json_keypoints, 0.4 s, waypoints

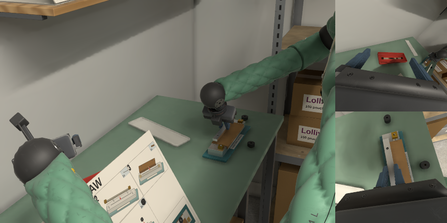R 541 -442 888, -1 -58 -82, -100 2 0, 17. L 719 270 1129, 58 -72 -38, -70 -68 22, 110. Base. Camera 116 865 1584, 41 -81 -42, -90 -44 -3
{"right": {"points": [542.8, -372.7, 986.2, 559.5, -442.5, 888.3, 522.6, -441.7, 888.4]}, "left": {"points": [649.4, 355.9, 1174.6, 673.2, 225.4, 1142.9, 764.2, 313.7, 1114.2]}, "base": [0.0, 0.0, 0.000]}

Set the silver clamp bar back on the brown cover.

{"right": {"points": [542.6, -373.1, 977.0, 555.5, -442.8, 879.1, 526.4, -442.2, 879.2]}, "left": {"points": [649.3, 356.1, 1174.6, 673.1, 225.5, 1142.9, 764.1, 313.8, 1114.2]}}
